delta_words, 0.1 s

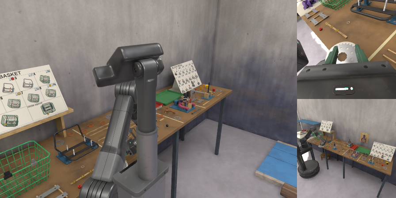R -188 763 1022, -85 47 -24, -18 17 97, 46. Base. Camera 812, 0 38 93, 100 1 0

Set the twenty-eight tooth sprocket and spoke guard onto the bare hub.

R right 17 up 11 near 17 tipnear 8 cw 16 tipright 3 B500500500
